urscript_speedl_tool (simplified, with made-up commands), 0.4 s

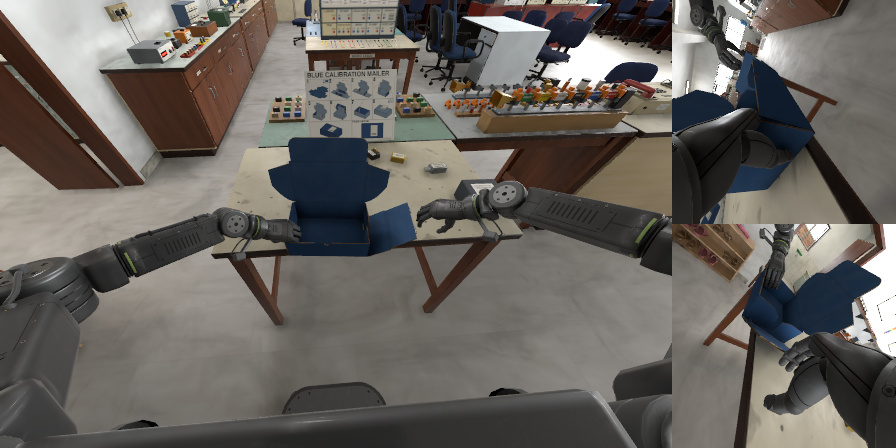R 272 502 409, -9 98 18, -92 -15 37, 42, tips 13 11 105, 18 67 106, 4 66 105, -10 67 102, -23 69 92. L -151 568 407, 3 92 39, -100 5 -5, 7, tips 11 -41 104, 18 -60 104, 3 -59 105, -11 -61 102, -23 -74 92. Base. Head -4 50. Camera 592, 0 77 64, 100 0 0

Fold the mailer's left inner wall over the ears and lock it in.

right: speedl(in_tool([0.000, -0.006, 0.019, -0.08, 0.00, 0.03]), a=5)
right: rq_move(121)
right: set_thumb([0.000, 0.000, 0.000])
right: set_index([0.000, 0.000, 0.000])
right: set_middle([0.000, 0.000, 0.000])
right: set_ring([0.000, 0.000, 0.000])
right: set_little([0.000, 0.000, 0.000])
left: speedl(in_tool([0.000, 0.000, 0.000, 0.00, 0.00, 0.00]), a=5)
left: rq_move(254)
left: set_thumb([0.000, 0.000, 0.000])
left: set_index([0.000, 0.000, 0.000])
left: set_middle([0.000, 0.000, 0.000])
left: set_ring([0.000, 0.000, 0.000])
left: set_little([0.000, 0.000, 0.000])
set_base([0.000, 0.000, 0.000])
set_head([0.00, 0.00])
